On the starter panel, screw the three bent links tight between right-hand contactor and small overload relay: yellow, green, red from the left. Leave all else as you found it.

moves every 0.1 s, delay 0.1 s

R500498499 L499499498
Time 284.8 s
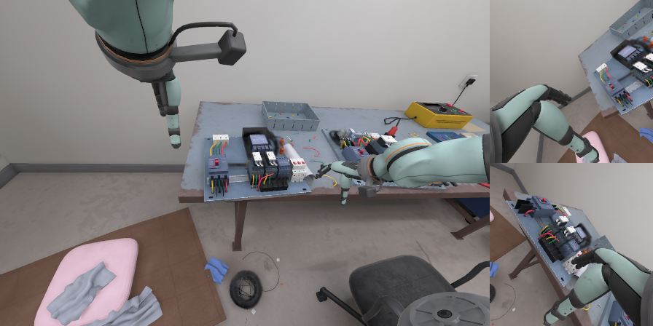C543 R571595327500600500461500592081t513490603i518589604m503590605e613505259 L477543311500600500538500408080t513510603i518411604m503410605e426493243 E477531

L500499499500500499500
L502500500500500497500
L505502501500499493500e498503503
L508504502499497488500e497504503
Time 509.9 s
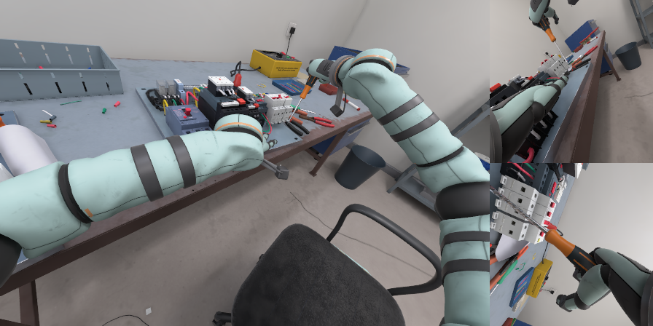C541 R562527387539529587411487544006t508514604i518532555m504534554e612540287 L530577334525594522479528406025t547413563i522379581m503371586e455551257 E472515

R464470476518481484500e505494495
R465476476516478486500e505491494
R468485481510474491500
R473492485505471496500
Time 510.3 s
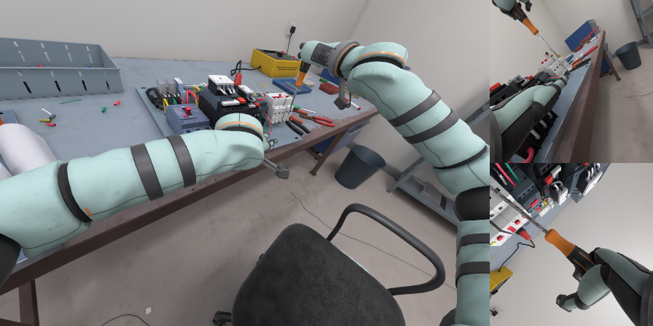C541 R546517378511502599401500511006t508514604i518532555m504534554e615536284 L530577335525594523479528406025t547413563i522379581m503371586e456550257 E472515

R480496490502473499500
R485497494501477501500e495510508
R484497493500477501500e488528516
R482498491500473500500
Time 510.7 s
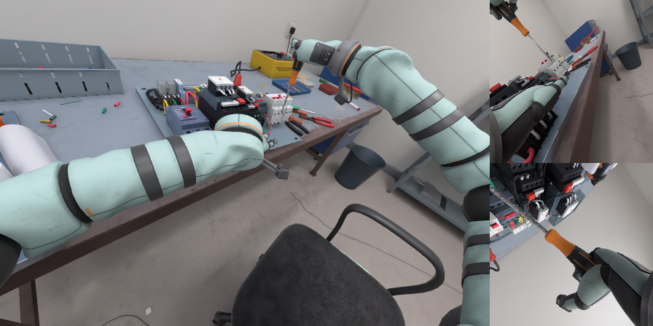C541 R537516375474501597403501474006t508514604i518532555m504534554e614538285 L530577334525594522479528406025t547413563i522379581m503371586e456550257 E472515

R481497488500469501500
R480498487500468501500e459532529
R479498486500468500500e450523530
R479499485500468500500e444511528
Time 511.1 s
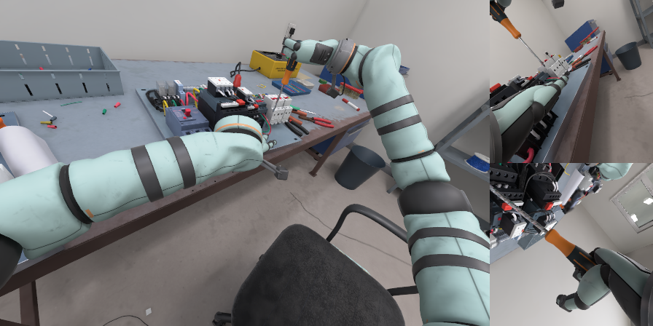C541 R528515369433500574426500433006t508514604i518532555m504534554e598551296 L530578335525594523479528406025t547413563i522379581m503371586e455551257 E472515

R481499486500471500500e446499522
R488498490501483499500e465494512
hold
R499498497
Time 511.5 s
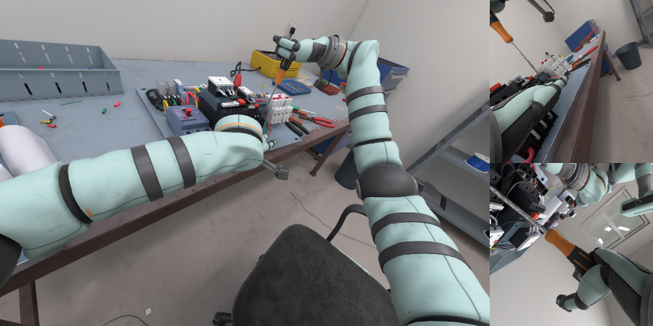C541 R522516365415499553447501415006t508514604i518532555m504534554e585551302 L530578335525594523479528406025t547413563i522379581m503371586e456551257 E472515

hold
hold
Rt515499501i499505497m501500500
Rt516512500i498506497
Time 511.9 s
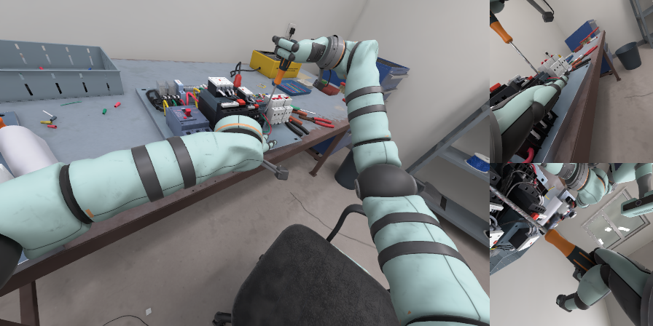C541 R522516365416500554446501416007t511514605i518532555m504534554e585551302 L530578335525594522479528406025t547413563i522379581m503371586e456551257 E472515

Rt516529496i497506497m502500499
Rt511541484i498506497m502501497
Rt507541476
Rt503531475i502505496m500502496
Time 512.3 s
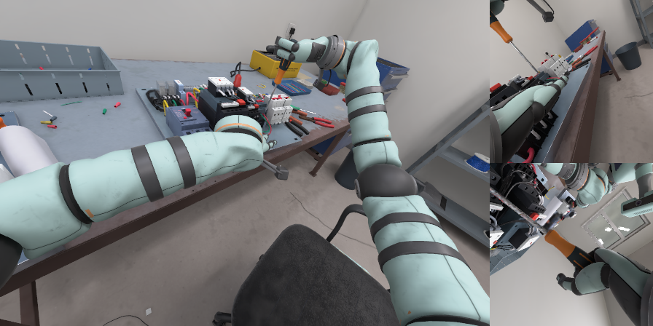C541 R522516365416500554446501416000t529551594i515534556m506533555e585551302 L530578335525594522479528406025t547413563i522379581m503371586e456551257 E472515

Rt499519479i504504495m499503495
Ri505504495m498503495
Ri505503494m498503495
Ri504503494
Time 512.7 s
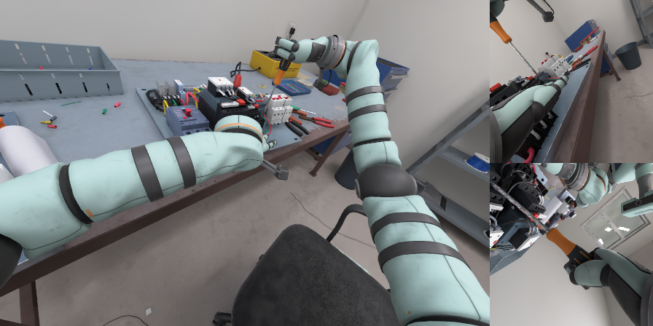C541 R522516365416500554446501416000t531563579i518534555m504534553e585551302 L530578335525594522479528406025t547413563i522379581m503371586e456551257 E472515

hold
hold
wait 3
R499499498499500500500
hold
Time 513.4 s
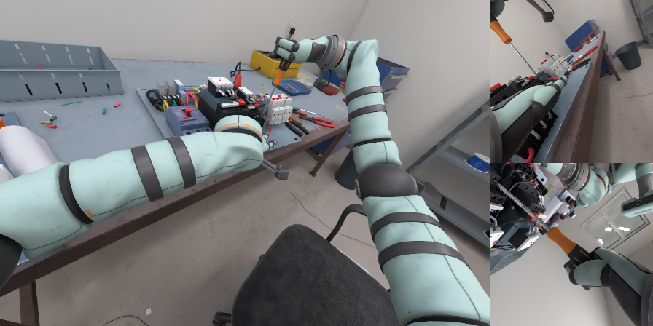C541 R522516365416500554446500416000t531563579i519534555m504533552e585551302 L530578335525594522479528406025t547413563i522379581m503371586e456551257 E472515

hold
hold
R490506501496500497500e486502504
R482515504493500495500e476504506
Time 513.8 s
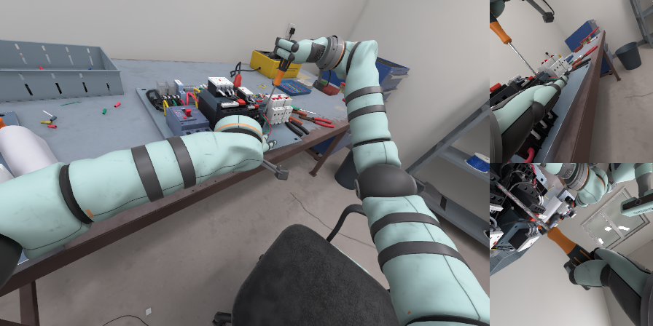C541 R520517366416503554446498416000t531563579i519534555m504533552e583551302 L530578335525594523479528406025t547413563i522379581m503371586e455551257 E472515

R482516505494500496500e476505505
R488512503496500498500e482504503
R495507501e489503502
R499501499500500499500e494500502
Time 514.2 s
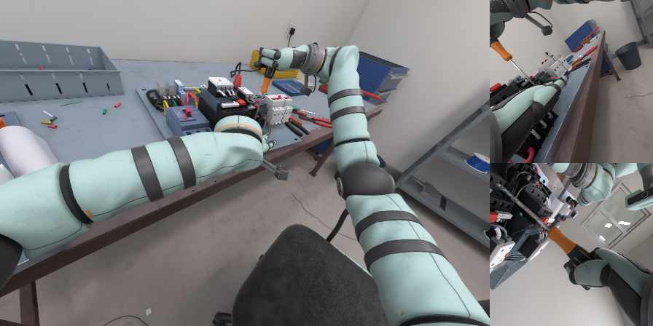C541 R515524368416509553447495416000t531563579i519534555m504533552e577554304 L530578335525594522479528406025t547413563i522379581m503371586e456551257 E472515

hold
hold
hold
hold
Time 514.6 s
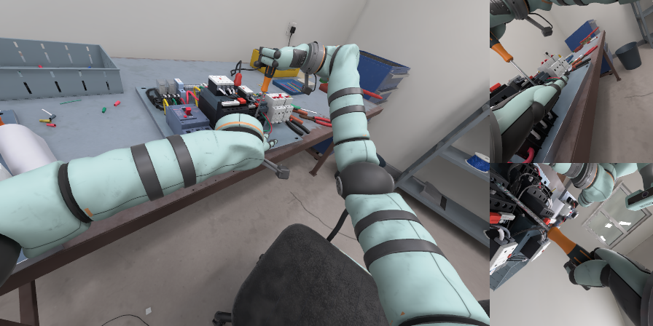C541 R515524368416510553447495416000t531563579i519534555m504533552e577553303 L530577334525594523479528406025t547413563i522379581m503371586e456550257 E472515

R500497497
hold
hold
hold
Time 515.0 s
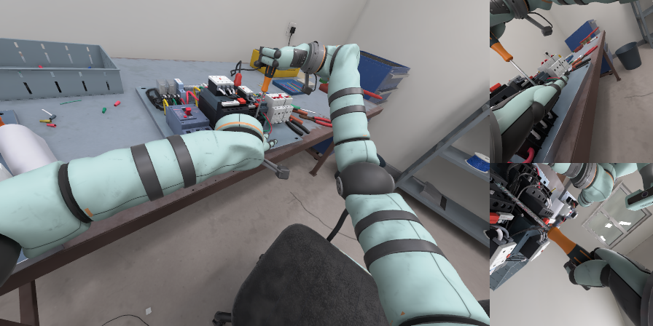C541 R516523368416510553447495416000t531563579i519534555m504533552e577553303 L530577334525594522479528406025t547413563i522379581m503371586e456550257 E472515

R499499499
R499500499
Re491502501
R500500498
hold
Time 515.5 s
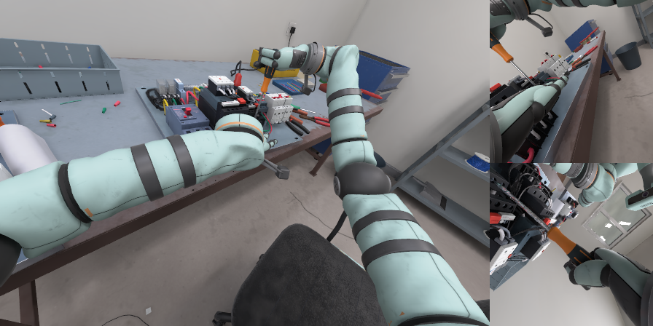C541 R515524368416510553447495416000t531563579i519534555m504533552e575554304 L530577334525594522479528406025t547413563i522379581m503371586e456550257 E472515

hold
hold
R499499498
R499501498
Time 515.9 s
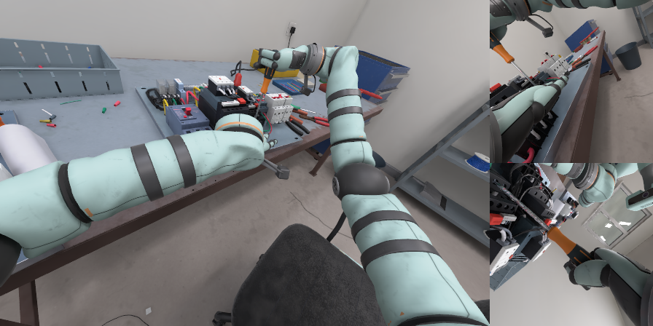C541 R515524368416510553447496416000t531563579i519534555m504533552e575555304 L530577334525594522479528406025t547413563i522379581m503371586e456550257 E472515

R500502497
R500502497
hold
hold
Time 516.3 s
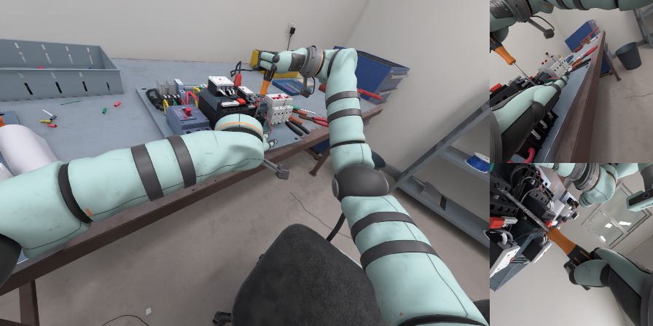C541 R515525368416510553447495416000t531563579i519534555m504533552e576556304 L530577335525594523479528406025t547413563i522379581m503371586e456551257 E472515

hold
hold
hold
R504502503500517500500
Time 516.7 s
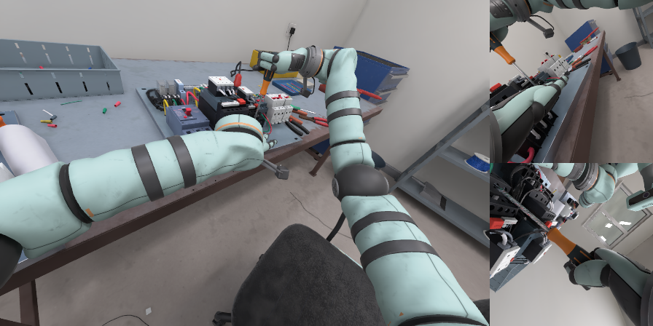C541 R515525368416511553447495416000t531563579i519534555m504533552e576555304 L530577335525594523479528406025t547413563i522379581m503371586e456551257 E472515

R508503507500534500500
R512503507501540500500e531536484
R513503505502541501500e528525485
R513503503503540501500e524515487
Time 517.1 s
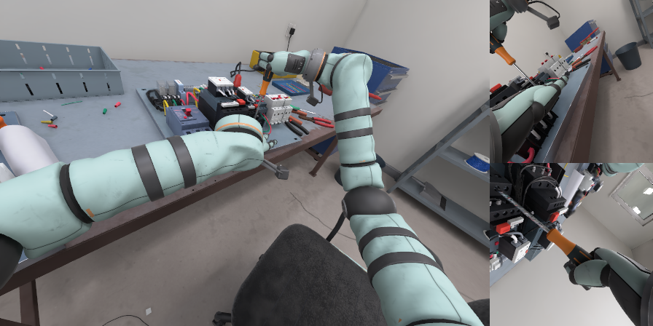C541 R521526373456513589410495457000t531563579i519534555m504533552e589567299 L530578335525594523479528406025t547413563i522379581m503371586e456551257 E472515

R512503501503539500500e512511493
R511503499503540500500e494514499
R511503497503540500500e477517504
R512503496503541500500e464516506
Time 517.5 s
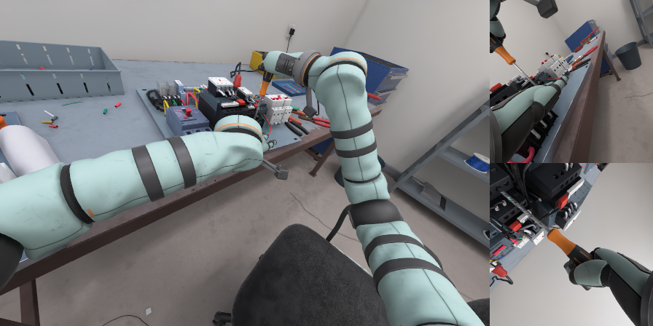C541 R528526373513512599401496513000t531563579i519534555m504533552e588570299 L530578335525594523479528406025t547413563i522379581m503371586e456551258 E472515

R512503494502542500500e456514507
R511503491502542499500e450510506
R509501490503539498500
R504497492503525498500
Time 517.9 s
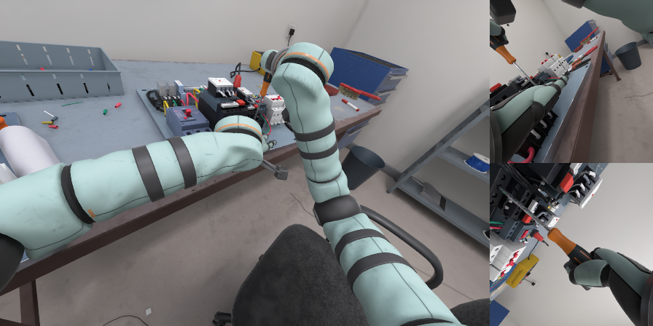C541 R535526369565512575425495566000t531563579i519534555m504533552e568573302 L530578335525594523479528406025t547413563i522379581m503371586e456551257 E472515

R500493496502507498500
R497493502502486498500
R493494505501469499500
R490496505501461499500
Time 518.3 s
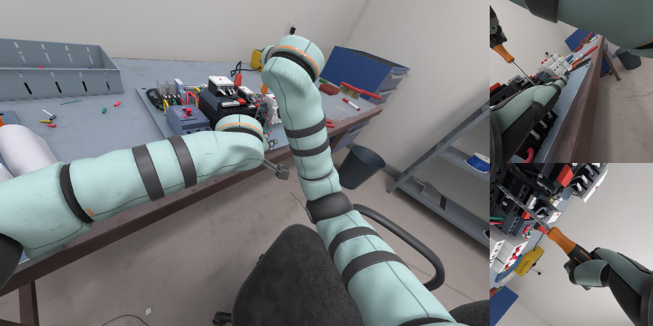C541 R534525370553510584416496554000t531563579i519534555m504533552e573572300 L530577334525594523479528406025t547413563i522379581m503371586e456550257 E472515

R488497505501459500500
R487499504500459500500
R487498502500459500500e532489493
R488497499500459500500e516490497
